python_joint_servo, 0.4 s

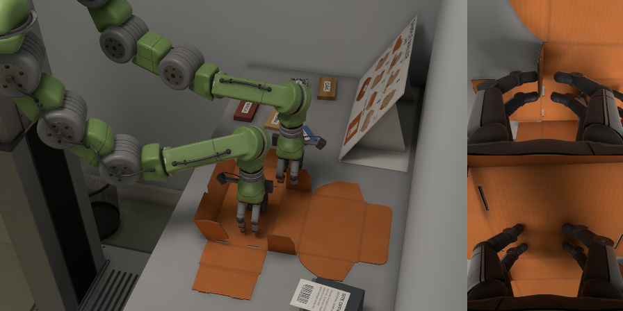R joints -21 23 4 73 136 125 65, 533 -28 16, 1 0 -100, -3 100 0, 60, tips 19 -41 146, 18 35 145, -18 38 145, -18 -39 145. L joints -8 18 43 31 39 -112 138, 597 112 50, 0 -4 -100, 4 -100 4, 21, tips 18 19 130, 18 -17 131, -18 -18 131, -18 17 130. Torso joints 726. Base. Camera 876 -1179 1253, -24 72 -65, 96 28 -4
right.servo_j([-0.358, 0.403, 0.076, 1.281, 2.375, 2.180, 1.131])
right.gripper.move(0.060)
right.move_thumb(0.019, -0.041, 0.146)
right.move_index(0.018, 0.035, 0.145)
right.move_middle(-0.018, 0.038, 0.145)
right.move_ring(-0.018, -0.039, 0.145)
left.servo_j([-0.146, 0.315, 0.758, 0.542, 0.681, -1.962, 2.403])
left.gripper.move(0.021)
left.move_thumb(0.018, 0.019, 0.130)
left.move_index(0.018, -0.017, 0.131)
left.move_middle(-0.018, -0.018, 0.131)
left.move_ring(-0.018, 0.017, 0.130)
torso.move(0.726)
base.move(0.000, 0.000, 0.000)

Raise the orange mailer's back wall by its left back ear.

right.servo_j([-0.355, 0.402, 0.053, 1.263, 2.411, 2.127, 1.158])
right.gripper.move(0.074)
right.move_thumb(0.018, -0.046, 0.146)
right.move_index(0.018, 0.045, 0.147)
right.move_middle(-0.018, 0.045, 0.147)
right.move_ring(-0.018, -0.045, 0.146)
left.servo_j([-0.156, 0.309, 0.762, 0.546, 0.653, -1.977, 2.419])
left.gripper.move(0.007)
left.move_thumb(0.018, 0.012, 0.131)
left.move_index(0.018, -0.010, 0.131)
left.move_middle(-0.018, -0.010, 0.131)
left.move_ring(-0.018, 0.010, 0.131)
torso.move(0.725)
